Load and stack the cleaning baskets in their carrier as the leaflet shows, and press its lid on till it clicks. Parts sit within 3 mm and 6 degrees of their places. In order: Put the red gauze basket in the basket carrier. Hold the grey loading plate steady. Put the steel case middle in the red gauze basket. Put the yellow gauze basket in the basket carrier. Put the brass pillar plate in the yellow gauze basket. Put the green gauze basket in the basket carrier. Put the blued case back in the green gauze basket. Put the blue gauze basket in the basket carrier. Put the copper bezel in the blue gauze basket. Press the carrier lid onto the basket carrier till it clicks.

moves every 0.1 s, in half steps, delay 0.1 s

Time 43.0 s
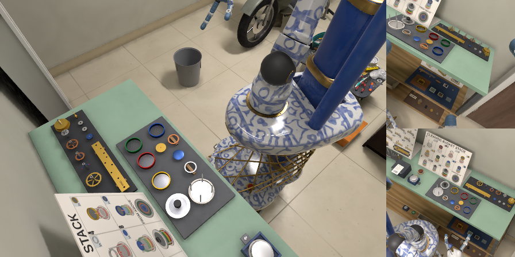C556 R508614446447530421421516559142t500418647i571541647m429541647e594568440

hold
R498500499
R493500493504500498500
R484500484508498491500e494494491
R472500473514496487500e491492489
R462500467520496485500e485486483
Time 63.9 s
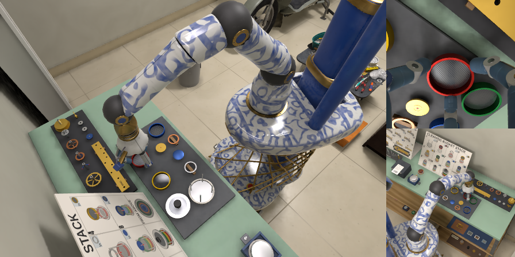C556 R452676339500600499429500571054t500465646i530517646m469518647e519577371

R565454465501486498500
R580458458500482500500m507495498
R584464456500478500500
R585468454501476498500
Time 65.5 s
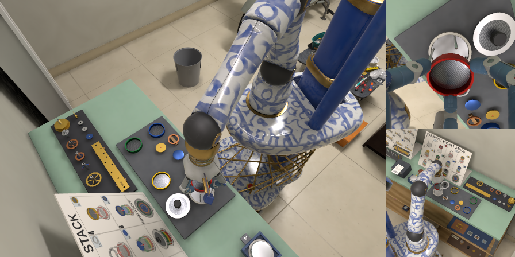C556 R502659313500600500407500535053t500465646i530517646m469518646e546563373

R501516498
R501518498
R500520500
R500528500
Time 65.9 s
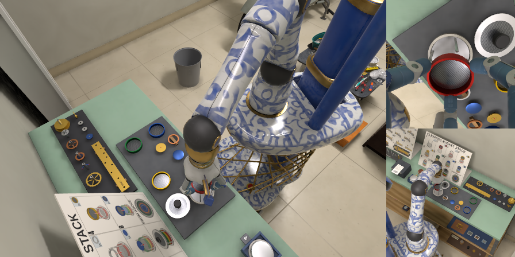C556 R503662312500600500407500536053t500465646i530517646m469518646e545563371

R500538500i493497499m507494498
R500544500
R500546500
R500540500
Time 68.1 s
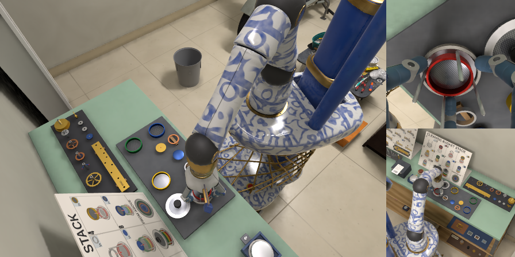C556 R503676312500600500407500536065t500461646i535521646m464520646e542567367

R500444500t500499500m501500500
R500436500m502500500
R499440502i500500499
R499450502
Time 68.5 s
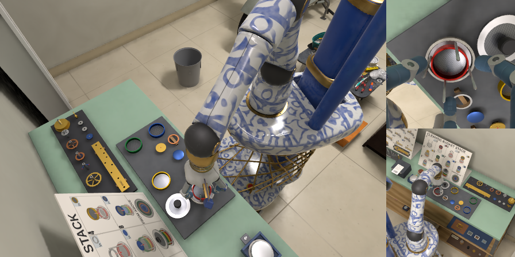C556 R503664312500600500407500536065t500460646i535521647m464520646e546563372

R500472500
hold
hold
hold
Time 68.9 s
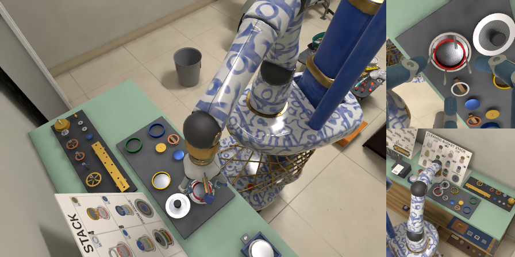C556 R503659312500600500407500536065t500460646i535521646m464520646e546563373

hold
Rt500494502i505503502m495503502
Rt500484504i517509504m484510504
Rt500467502i527515502m473516502
Rt500468499i529517498m471517498
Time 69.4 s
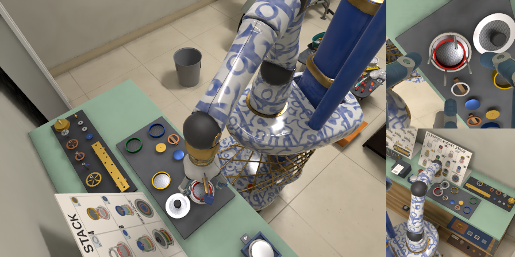C556 R503659312500600500407500536089t500448650i546526650m454527650e546563373

Ri520512496
Rt500488497
Ri504502499
hold
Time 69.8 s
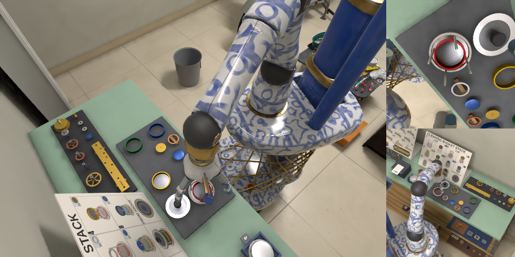C556 R503659312500600500407500536142t500419647i570541647m430541647e546563373

R499498502t500506500i497498500m502499499
R496498509t500514500i492495500m507496500
R493498517i490494500m509494500
R490498522t500509500i491495500m509494500
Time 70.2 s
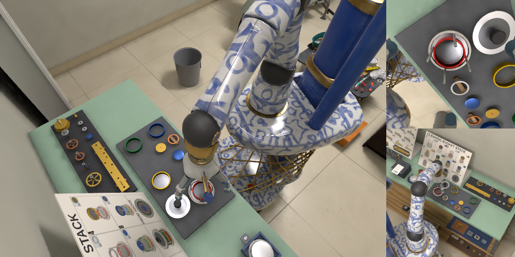C556 R502659314500600500407500536132t500428647i565537647m435538647e546562373

R488498521t500506500i491495500m509495500
R488500521i491495500m509495500
R490500522t500504500i491495500m509495500
R490500522t500506500i491495500m509495500
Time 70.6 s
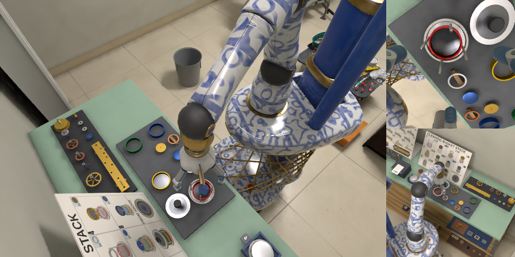C556 R500659318500600500407500536109t500436647i554531647m446531647e546562375

R489500519t500507500i490494500m509495500
R489502519t500508500i490494500m509495500
R491502520t500508500i490494498m510495499
R490504522t500508499i490494493m510494494
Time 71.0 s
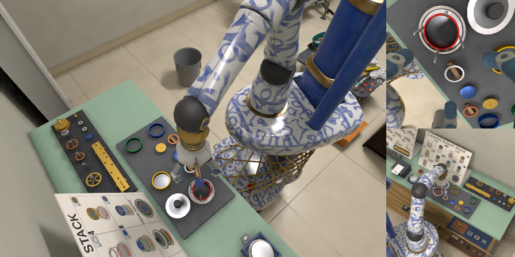C556 R497659322500600500407500536086t500444647i542524647m457525647e546561377

R489506519t500508499i490494489m510494490
R489508519t500508499i491495488m510494487
R489510519t500511494i496498494m504498494
R491512516t500512490i497499496m503498495
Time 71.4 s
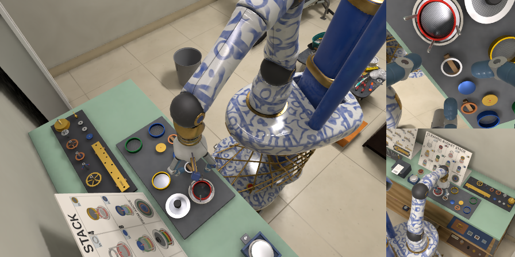C556 R495661327500600500407500536057t500457645i528516634m471517635e546561379

R493514514t500511488
R494518513t500507498i496498498m504498497
R495520511t500498502i500499500m501500500
R497522508t500500499i501500500
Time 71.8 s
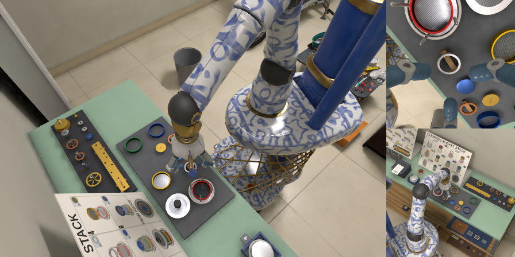C556 R494664329500600500407500536046t500468637i526515632m473515632e545561379

R498522506t500501497i500499500m501499500
R498522503t500503498i496498498m504497498
R499520502t500501497i500501500m499500500
Rt500500499
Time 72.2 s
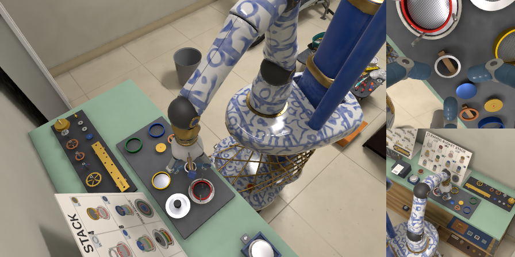C556 R493669331500600500407500536043t500468635i525514631m475514632e543562378

Rt500500498
R500500500
hold
R500504500
R501518503
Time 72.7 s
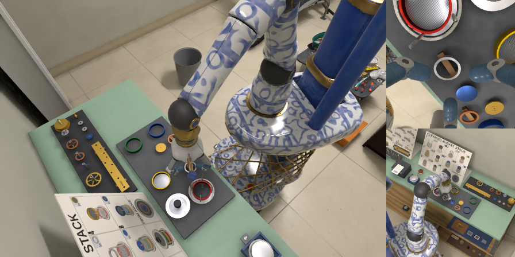C556 R493670331500600500407500536046t500468633i527516632m473516633e543562377

R501534503
R501542503
R502538501
R500522500
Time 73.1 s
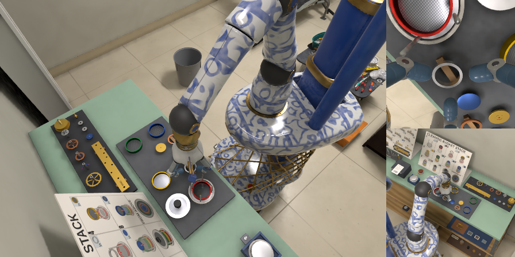C556 R493676331500600500407500536047t500468633i527516632m473516633e541563375

hold
hold
hold
Rt500505500i496497500m505497500
Rt500510500i492494500m509495500
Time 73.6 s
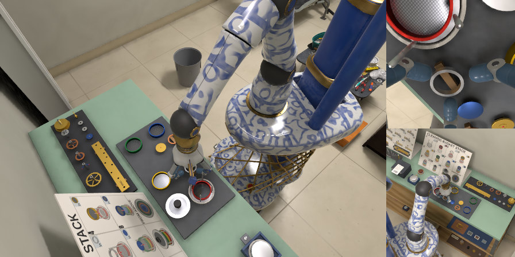C556 R493679331500600500407500536046t500469633i527516632m473515633e540564374

Rt500500499i499499499m502499499
Rt500502499i496497498m505497498
R500502500t500502498
Rt500504499i495498499m505497498
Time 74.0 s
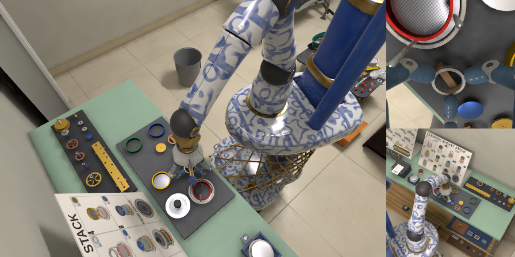C556 R493679331500600500407500536035t500473632i522512631m479512632e540564374

Rt500502500i498499500m502499500
hold
R500488500m502499499
R500468500t500502499i497498498m503498498
R505446489i498499499m502499499
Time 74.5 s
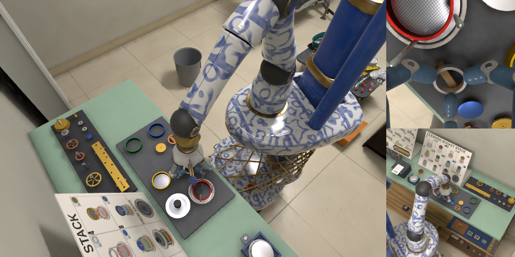C556 R493678331500600500407500536034t500474632i521512632m479512632e540564374

R516428470
R526434448
R534458429i497498498m503498498
R534482426
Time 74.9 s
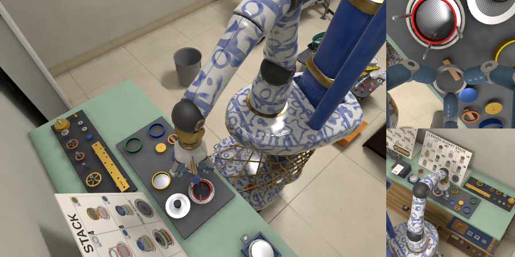C556 R496665325500600500407500536034t500474632i521512632m479512632e545562377

R528496442
R518500466i498498499m502499499
R507500486i498499499
hold
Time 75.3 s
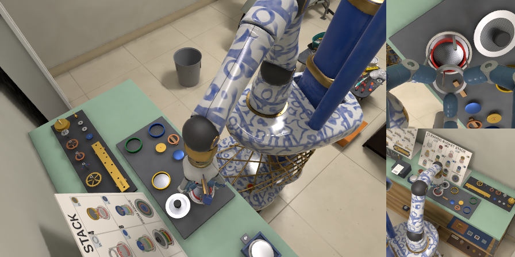C556 R502663313500600500407500536034t500474632i521512632m479512632e545563372

hold
hold
R500514500
R497526501
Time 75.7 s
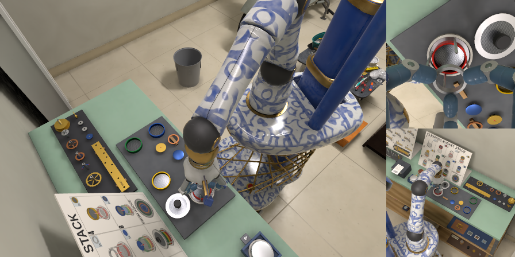C556 R502663312500600500407500536034t500474632i521512632m479512632e545563372

R497526501
R500522500
R500530500
R500540500
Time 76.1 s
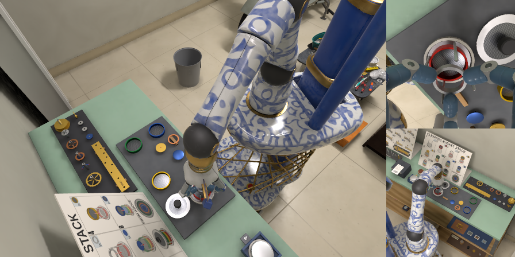C556 R502669312500600500407500536034t500474632i521512632m479512632e544565370

R500542500
R500534500
R500520500
hold
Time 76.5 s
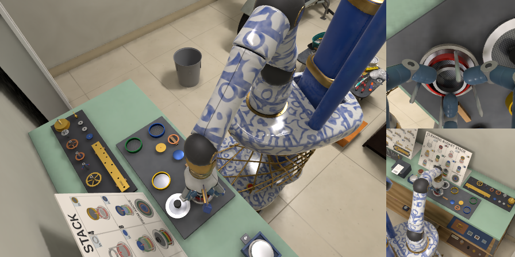C556 R502677312500600500407500536034t500474632i521512632m479512632e542567366

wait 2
Rt500501500i499499500m501500500
Rt500500501i499500500m501500500
Rt500499500i501501500m499500500
Rt500498500i502501500m498501500
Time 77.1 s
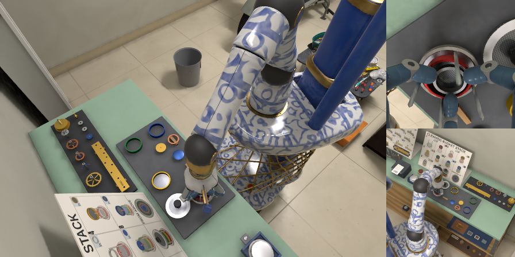C556 R502677312500600500407500536034t500474633i521512632m479512632e541567366

Rt500496499i504502500m495502500
Rt500495500i505503500m495503500
Rm496503500
hold
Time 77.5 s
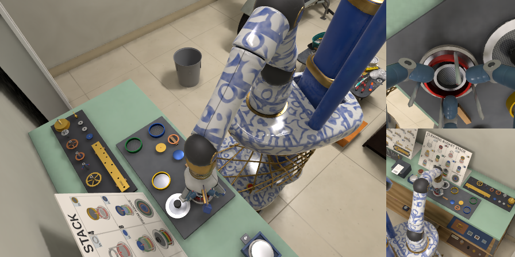C556 R502677312500600500407500536042t500470632i524514632m475514632e541567366

hold
hold
R500488500
R500468500i501500500
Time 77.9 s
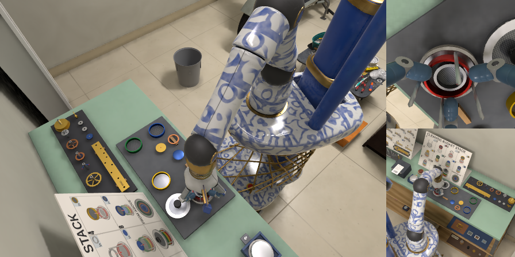C556 R502677312500600500407500536047t500468633i527516632m473516632e541567366

R502450501
R502438501
R499434502
R499440502
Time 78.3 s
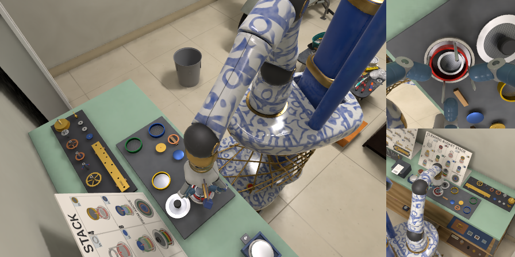C556 R502666312500600500407500536047t500468633i527516632m473516632e544564370

R500458500
hold
R500496500
hold
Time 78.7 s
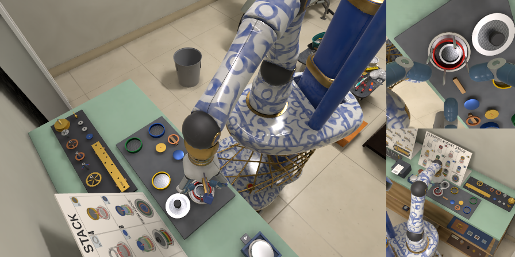C556 R502659312500600500407500536047t500468633i527516632m473516632e546563373

hold
Rt500499502i502501502m498501502
Rt500488509i511506510m489506510
Rt500471515i527516516m473515516
Rt500460512i535520512m465520512
Rt500468505i530518504m469517504
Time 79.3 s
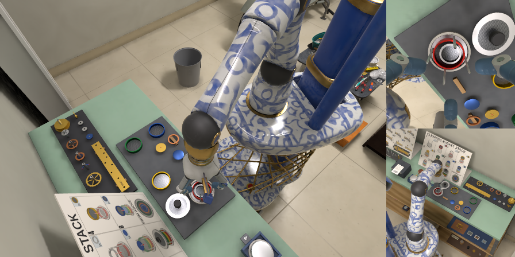C556 R502659312500600500407500536090t500447646i547527646m454527646e546563373

Rt500479499i518511499m481511499
Rt500490498
hold
hold
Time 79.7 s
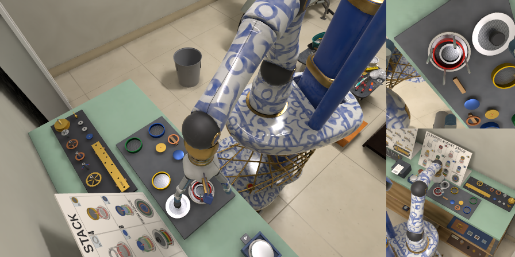C556 R502659312500600500407500536142t500420647i571541647m429541647e546563373

R504500481
R508500460
R510500444
R512500437
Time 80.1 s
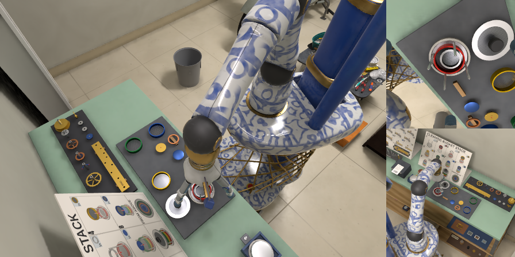C556 R503659308500600500407500536142t500418647i571541647m428541647e545564370

R513502436
R512508440
R508528460
R504548481
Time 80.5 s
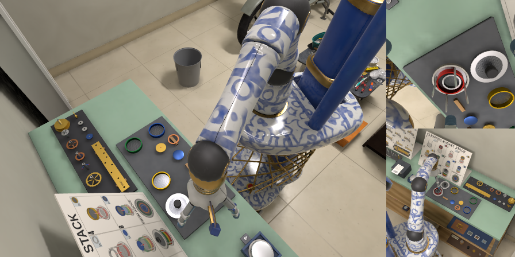C556 R506660295500600501407500536142t500418647i571541647m429541647e543569362

R502558494
R501558498
R500546500
R499528502
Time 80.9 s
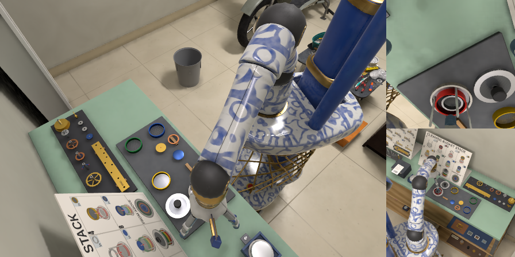C556 R506671293500600501407500536142t500418647i571541647m429541647e542573357

R501518503
R500514500
hold
hold
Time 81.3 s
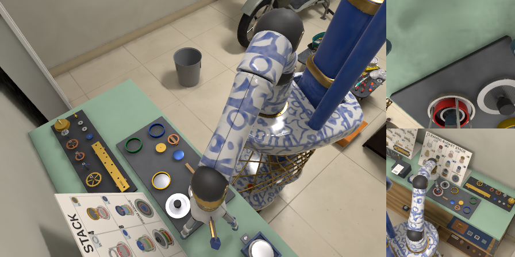C556 R506676293500600500407500536142t500418647i571541647m429541647e541574355

R501498503
R502500504
R504500505
hold
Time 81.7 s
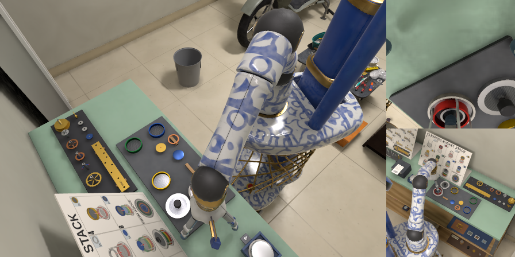C556 R506676293500600500407500536142t500418647i571541647m429541647e541574356

R503498502
R502500504
R502500504
hold
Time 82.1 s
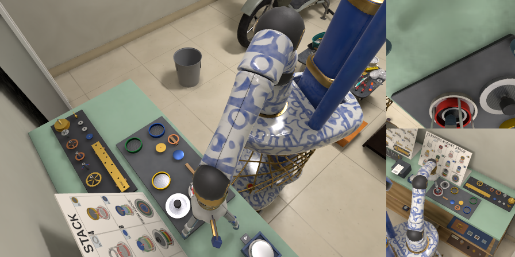C556 R507676294500600500407500536142t500418647i571541647m429541647e541573356

hold
R500498500
R498494499
R498488499
R498472499
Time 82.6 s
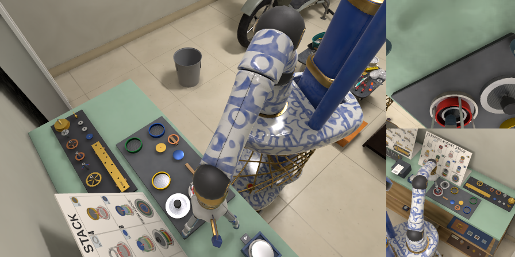C556 R507675294500600500407500536142t500418647i571541647m429541647e541573357

R500458500
R502450501
R500450500
R500450500
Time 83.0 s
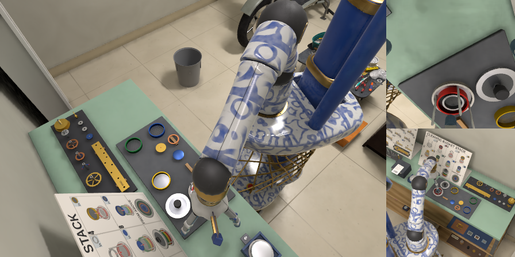C556 R507668294500600500407500536142t500418647i571541647m429541647e543571359

R500454500
R500470500
hold
hold
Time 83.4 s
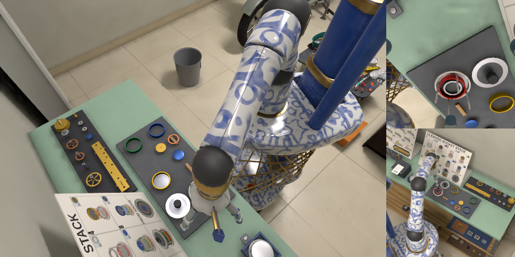C556 R507659294500600500407500536142t500418647i571541647m429541647e544569361

hold
R484494513t500503500i497498500m503498500
R466490525t500509500i493495500m508495500
R453494536t500512500i490494500m510494500
